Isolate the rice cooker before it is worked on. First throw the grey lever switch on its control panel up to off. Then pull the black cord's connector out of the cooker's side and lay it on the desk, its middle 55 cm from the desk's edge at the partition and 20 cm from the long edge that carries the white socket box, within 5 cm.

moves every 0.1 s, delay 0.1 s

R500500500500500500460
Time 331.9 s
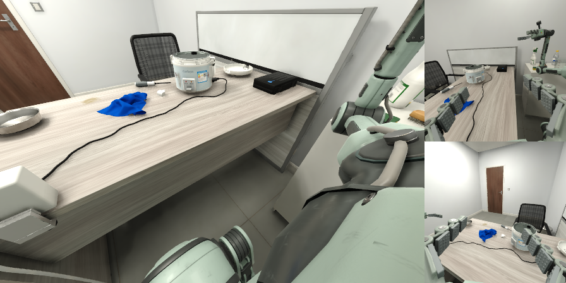C542 R530471355413507549549522584116e593551328 L410503301566507574574484435116e380570210

R498502502500501500460
R496506505499502499460
R490514510498504498500
R485522515497507497500
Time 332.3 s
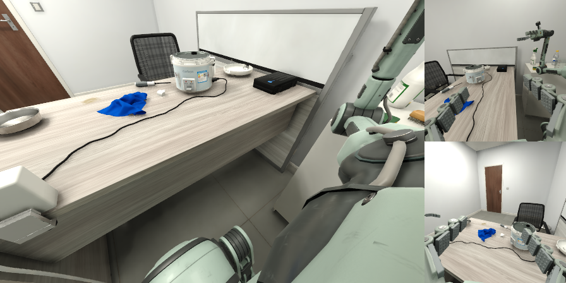C542 R528474357415509552553523582110e593553327 L410503301566507574574484435116e380570211

R480530520495510495460
R476535524494511494460
R474536526494512495460
R474537526494513495470
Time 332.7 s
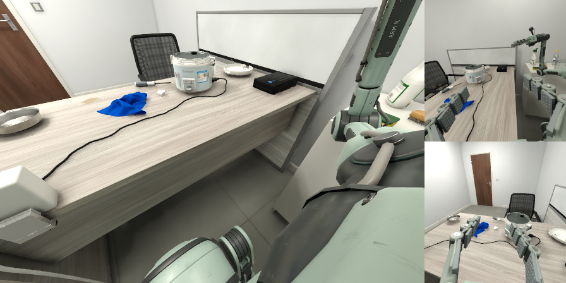C542 R519487366424519563565524572062e593555326 L410503301566507574574484435116e380570210

R475537526495512494500
R475537526495512494500e506487500
R474538526494512494500e504481504
R475537526494512494500e496481510
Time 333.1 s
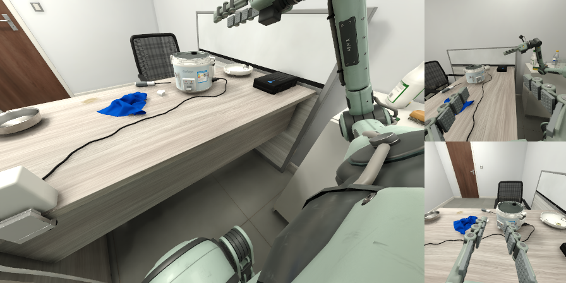C542 R505506379442533575581522554040e597550325 L410503301566507574574484435116e380570210

R476537526494513495500e481493518
R475537526494512495500e465507523
R474537526494512494500
R474537526495512494500
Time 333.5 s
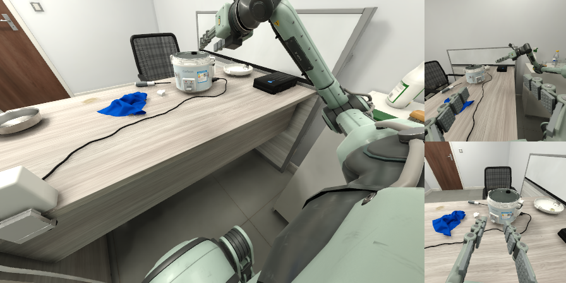C542 R494523391460544580592519535040e583551334 L410503301566507574574484435116e380570210

R473537526495512494500
R474537526494513495500
R474537525494513495500e463497514
R474537525494512494500e470484514
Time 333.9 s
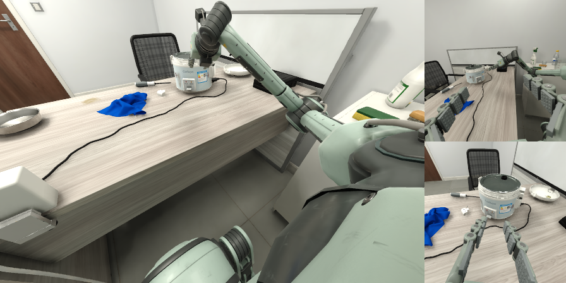C542 R484537401478553582597514518040e568555339 L410503301566507574574484435116e380570210

R475536526495512494500e470480513
R475537525495512495500e467481511
R477535523494511495500e465482509
R480529521495510496500e466482507
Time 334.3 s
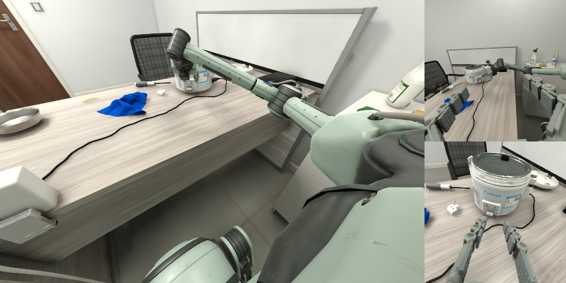C542 R472554412498561580600505498040e553547345 L410503301566507574574484435116e380570210

R485521516497508497500e473486504
R490513510498505498500e482490502
R495506505e491494501
R499502502
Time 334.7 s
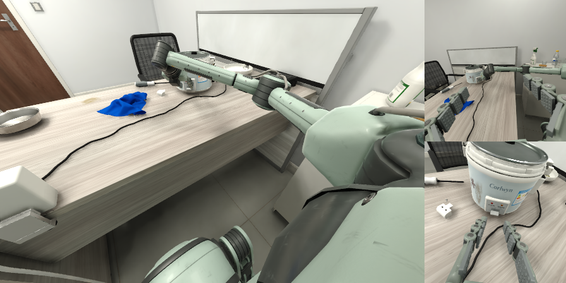C542 R466562418510564576599500487040e540541347 L410503301566507574574484435116e380570210

hold
hold
R500500501
R500503503
R500506507e499496501
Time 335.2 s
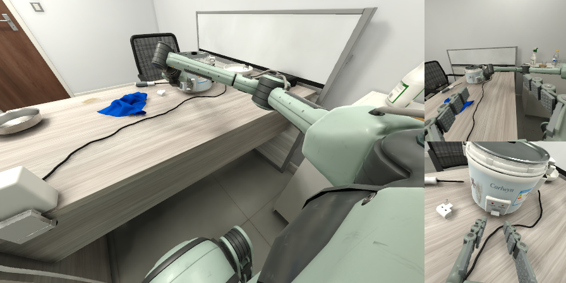C542 R466563418509564576599500488040e540541347 L410503301566507574574484435116e380570210

R500511513e500494501
R502514517e498497501
R502517518
R501515517
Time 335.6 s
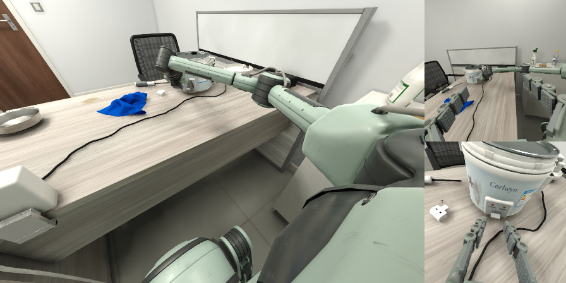C542 R467567424510564576599500488040e540539347 L410503301566507574574484435116e380570211

R501511512
R502507508
R501503504500500500500
hold
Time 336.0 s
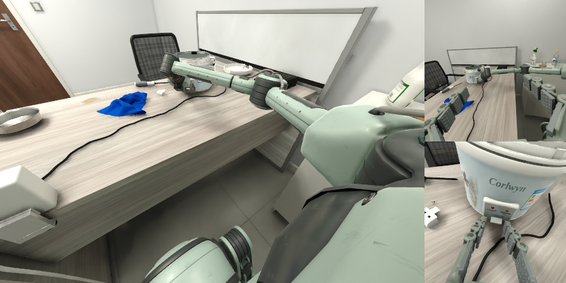C542 R467572430509564576599500488040e538541347 L410503301566507574574484435116e380570211

hold
R501500500500500500460
hold
hold
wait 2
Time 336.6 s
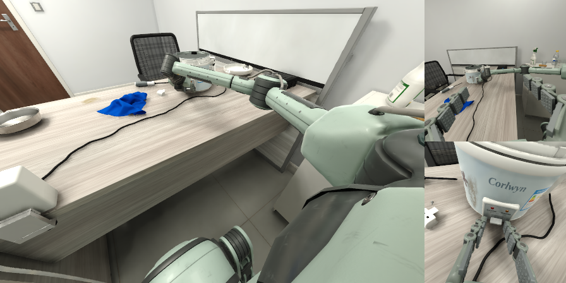C542 R467572430509564576599500488038e538541347 L410503301566507574574484435116e380570211

R500500500
hold
hold
hold
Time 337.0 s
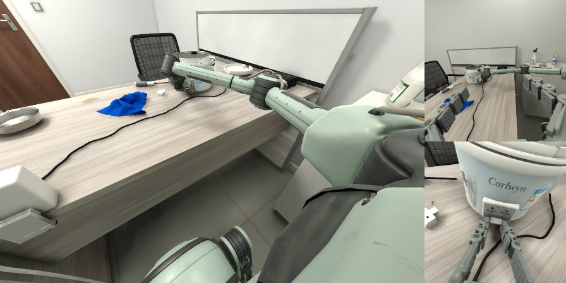C542 R467572430509564576599500488025e538541347 L410503301566507574574484435116e380570211

R500497500
R500494500
R500491500
R500491500500500500515
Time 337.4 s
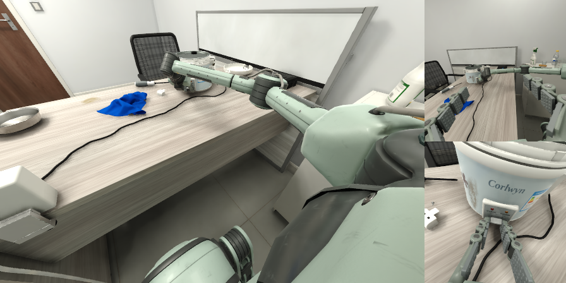C542 R467570430509564576599500488025e538540347 L410503301566507574574484435116e380570211

R500498500
hold
hold
hold
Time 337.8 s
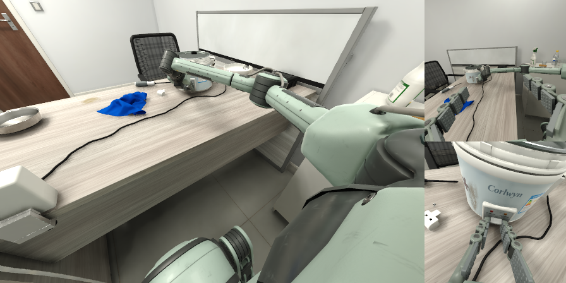C542 R467569430509564576599500488029e538539347 L410503301566507574574484435116e380570211

hold
hold
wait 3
R499496495
R499492490
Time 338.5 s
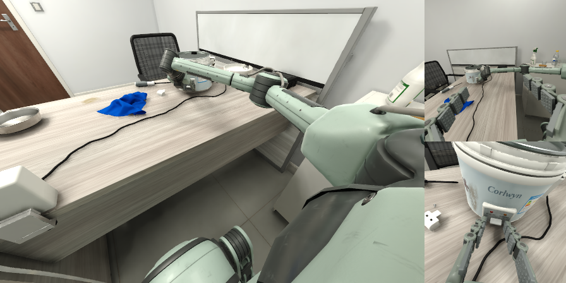C542 R467569430509564576599500488040e538539347 L410503301566507574574484435116e380570211

R504484484500501502500
R511481481499502505500
R524486489499504511500
R537495500498506515500
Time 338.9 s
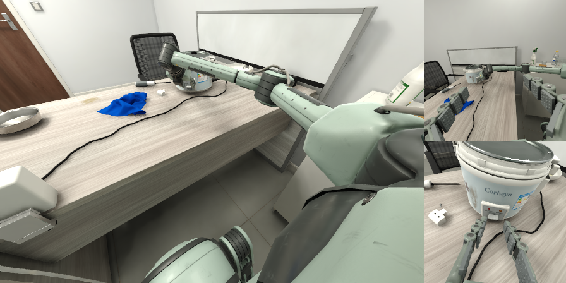C542 R469563423508565576599504487040e543538347 L410503301567507574574484435116e380570211

R543499506498507517500
R543499507498507517500
R541499508498507517500
R539499510498507517500
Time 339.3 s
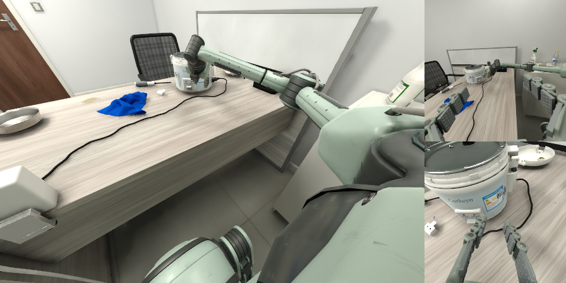C542 R487561424498567574593528477040e563540345 L410503301567507574574484435116e380570211

R535499512498507517500
R531500515498507517500
R526501518499506517500
R522501521499506517500e517498492
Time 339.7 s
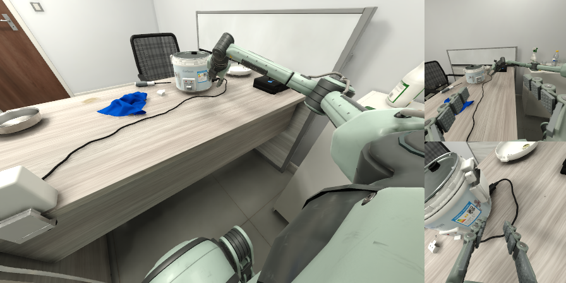C542 R504561431486568572577553465040e580541338 L410503301567507574574484435116e380570211

R518502523498507517500
R513502526498507517500
R509503529499507517500
R505503531499507516500
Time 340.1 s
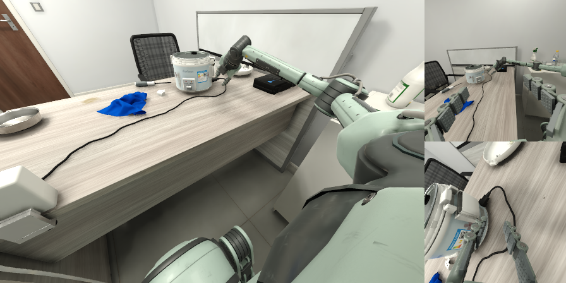C542 R511562442476565572557570456040e582542337 L410503301566507574574484435116e380570211

R503504532499506516500
R502504532499506517500
R502504529499506515500
R501502525499505513500
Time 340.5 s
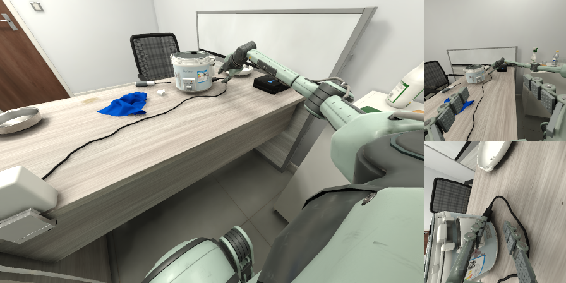C542 R513563457467560573533580450040e574544340 L410503301566507574574484435116e380570210

R500501517500504509500
R500502510500503505500
hold
R499500501
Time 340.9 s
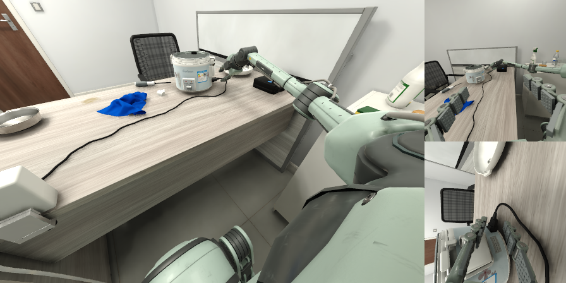C542 R513564463464556574520583447040e570545341 L410503301566507574574484435116e380570210

hold
hold
R497502503500499500495
R493505506
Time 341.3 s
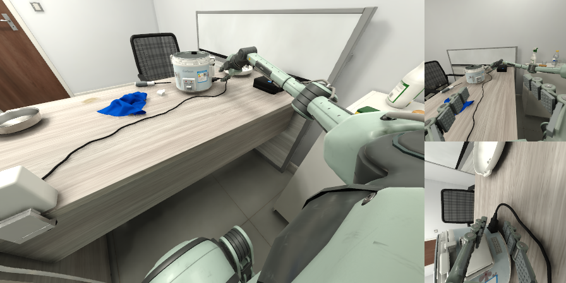C542 R513564464464556575520583448040e569545342 L410503301566507574574484435116e380570211

R488510511500499501500
R485514514500499501500
R486514514
R489510514
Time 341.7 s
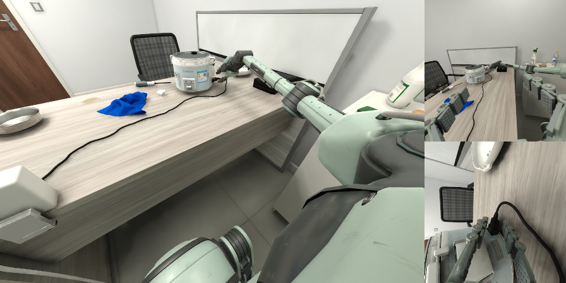C542 R507569469462556573520583447035e558545345 L410503301566507574574484435116e380570210

R493508511
R495506508
R499503504500500500500
hold
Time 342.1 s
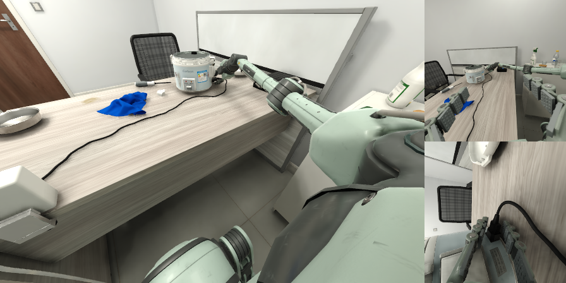C542 R504572473462556574520583448035e551544346 L410503301566507574574484435116e380570210

R500500500
R500501500500500500465
hold
hold
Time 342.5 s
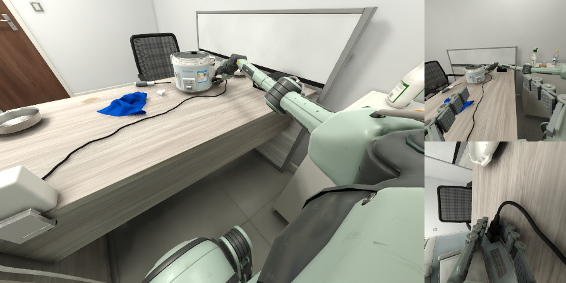C542 R504572473462556574520583448035e550544346 L410503301566507574574484435116e380570210

hold
hold
hold
hold
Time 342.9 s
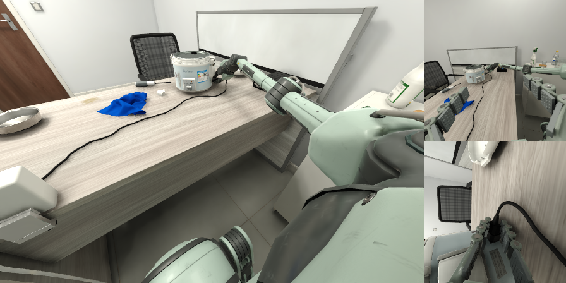C542 R504573473462556573520583448023e551544346 L410503301566507574574484435116e380570211

hold
R503500502499497502500
R504500503499494503500
R504499502502497497500
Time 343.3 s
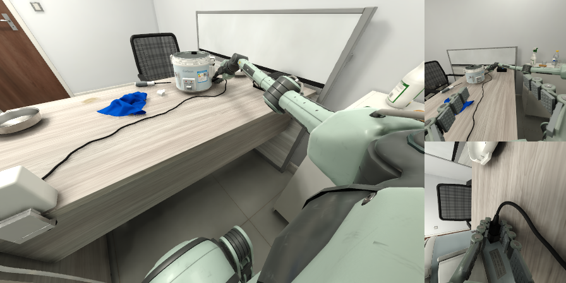C542 R504573473456556571521583448022e548542347 L410503301566507574574484435116e380570211

R504498501504501491500
R505499500502507494500
R505500499500511501500
R505502500498507508500
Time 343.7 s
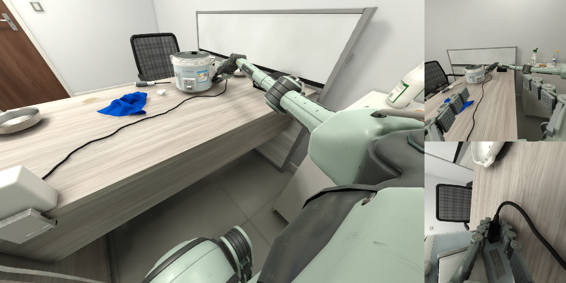C542 R505572473466556575522583448022e552544346 L410503301566507574574484435116e380570211

R506502502497501511500
R506501503498496505500
R506499504501492498500
R505498504503494492500
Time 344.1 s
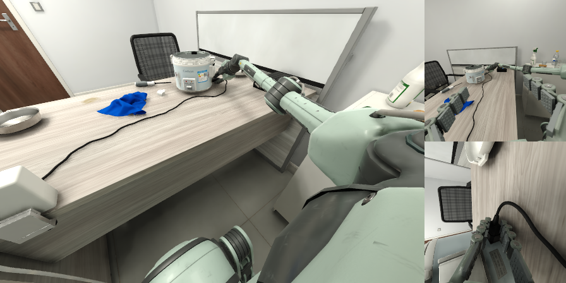C542 R505573474457555571519583447022e549542346 L410503301566507574574484435116e380570211

R505497502504500490500
R505499500503507494500
R505500499500511501500
R505502500498507507500
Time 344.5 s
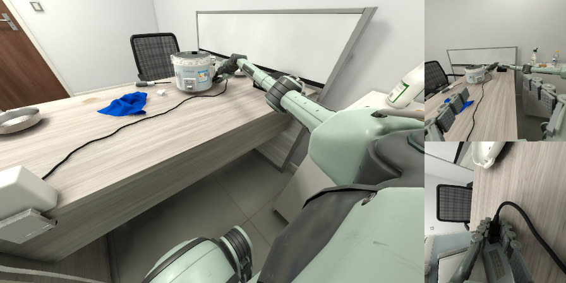C542 R505572473466556575522583448022e551543346 L410503301566507574574484435116e380570211

R506502501497501511500
R506501503497496506500
R505499504500492498500
R504498503503494492500
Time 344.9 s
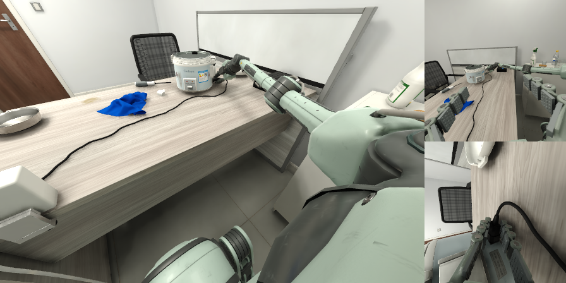C542 R506573474458555572517583446022e550543346 L410503301566507574574484435116e380570210

R505497501504500490500
R505499500503506494500
R506501499500510501500
R506502500498508508500
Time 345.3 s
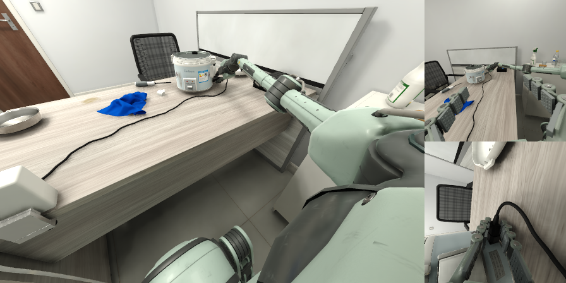C542 R506572474464556575524583449022e550542346 L410503301566507574574484435116e380570211

R506502501497503510500
R507500502498498504500
R507499503501496496500
hold
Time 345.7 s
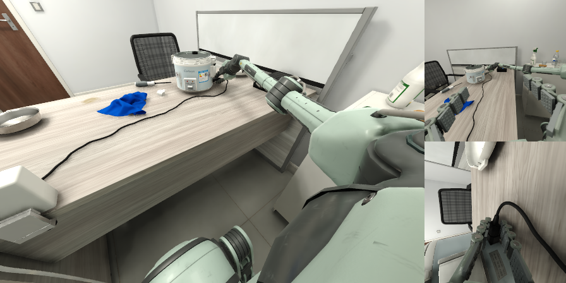C542 R507573474460555573519583447022e550542346 L410503301566507574574484435116e380570210

R505499502501500498500
hold
hold
R506500502499498501500
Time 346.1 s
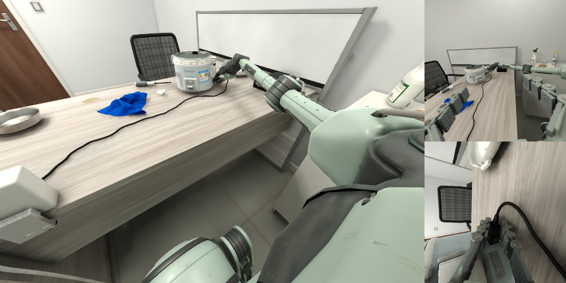C542 R507573474461555573520583448022e550542346 L410503301566507574574484435116e380570211

R505500503499495502500
R504499502501497497500
R503498500503502491500
R504499499502507494500
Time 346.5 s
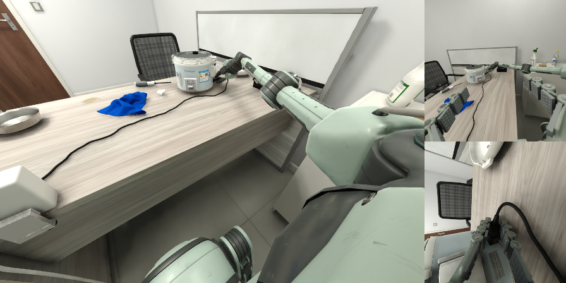C542 R507572475461557573526582450022e548541347 L410503301566507574574484435116e380570211

R504501499500510502500
R504502499498507508500
R504502501497502510500
R504501503498495505500
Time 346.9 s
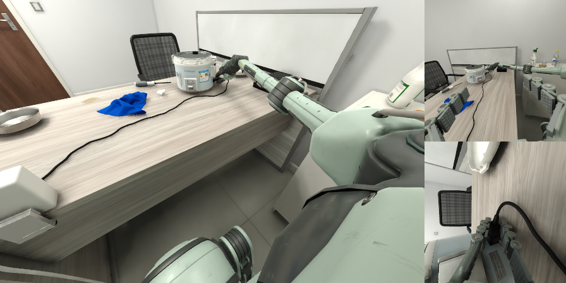C542 R508573474462555574515583446022e552543346 L410503301566507574574484435116e380570210

R504499504500491498500
R503498502503495492500
R503497501504501489500
R503499499502506494500
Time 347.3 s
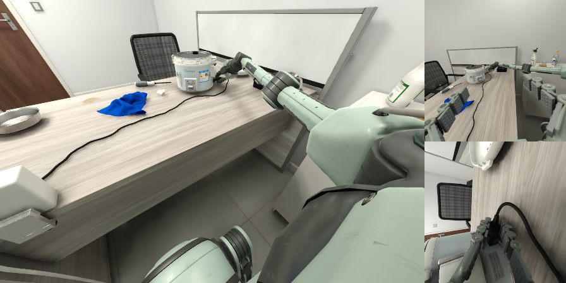C542 R508572475462556573526583450022e549540347 L410503301566507574574484435116e380570211

R503501498500510502500
R503502499498508508500
R503503501496502510500
R503501503498495505500
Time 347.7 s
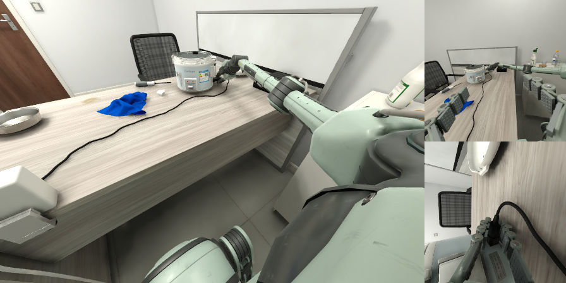C542 R508573474464555575516583447022e553543346 L410503301566507574574484435116e380570210

R503499504501491498500
R502498502503494492500
R502498501504500490500
R503499499502506495500
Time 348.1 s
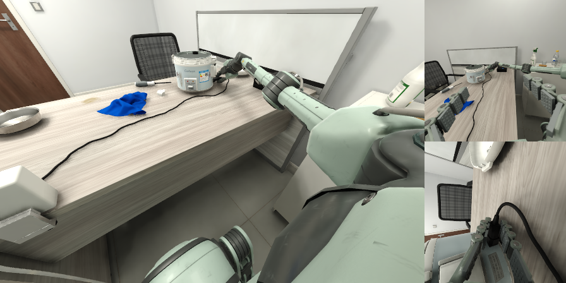C542 R508572475462556574526583450022e549541347 L410503301566507574574484435116e380570211

R502501498499510501500
R500502498497507507500
R500502500497501511500
R501501502498494506500
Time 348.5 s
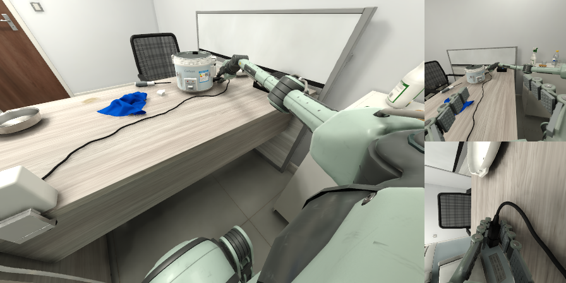C542 R509573475464555575514583446022e552542346 L410503301566507574574484435116e380570211

R500499503500490498500
R499497501503493492500
R500498500504499490500
R501499499502506494500
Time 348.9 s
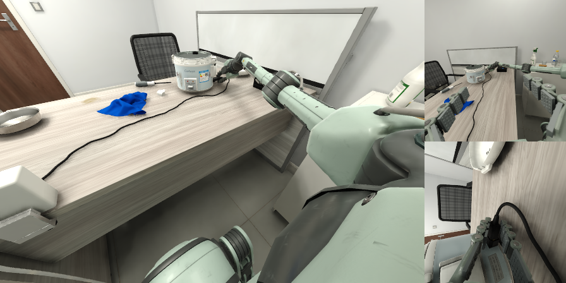C542 R509572475462556573526583450022e549540347 L410503301566507574574484435116e380570210

R500500498500510501500
R500502498498507508500
R501503500497501511500
R502501502498494506500
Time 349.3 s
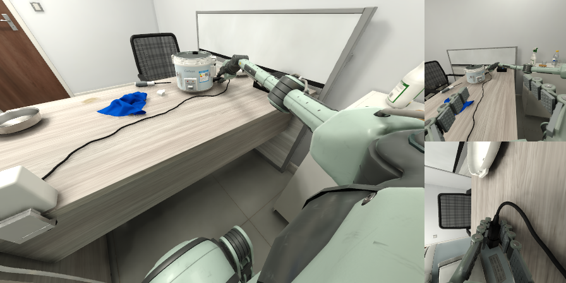C542 R510573475464555575514583446022e552542346 L410503301566507574574484435116e380570210

R501499502500490498500
R500498501503493492500
R499497500504499489500
R501499499502507494500
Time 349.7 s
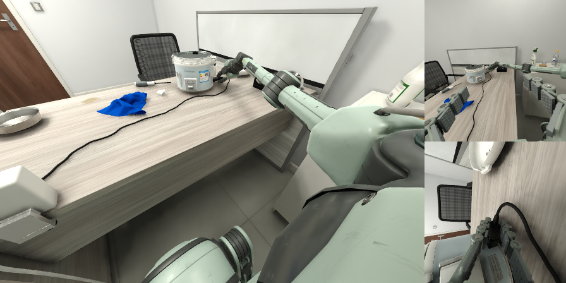C542 R510572475463556574526583450022e549540347 L410503301566507574574484435116e380570210

R500501498500511502500
R501502499498507508500
R501502500497501510500
R502501501499496504500
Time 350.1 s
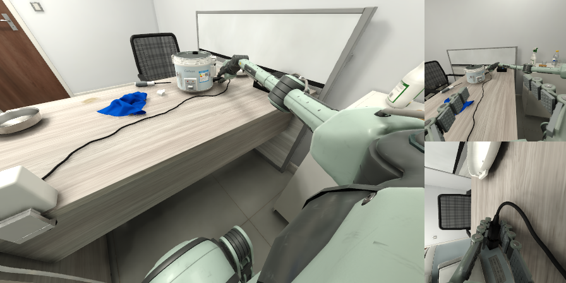C542 R510573475465555576514583446022e552542346 L410503301566507574574484435116e380570210

R502499502501494496500
hold
R500499500
hold
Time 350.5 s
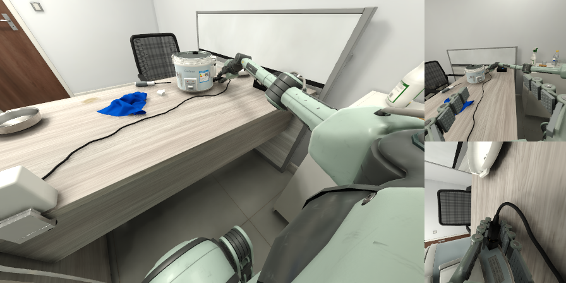C542 R511573475463556574520583447022e550541347 L410503301566507574574484435116e380570210

hold
R505499501501500500500
R510497500
R515492491496501501500
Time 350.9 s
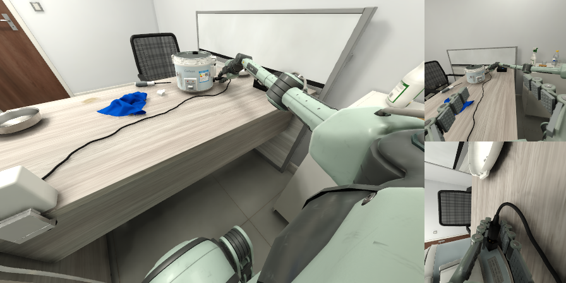C542 R512572476464555575520583448022e551541347 L410503301566507574574484435116e380570210

R517488481491502502500
R519486471488504502500
R517486463485505502500
R508489456484505503500
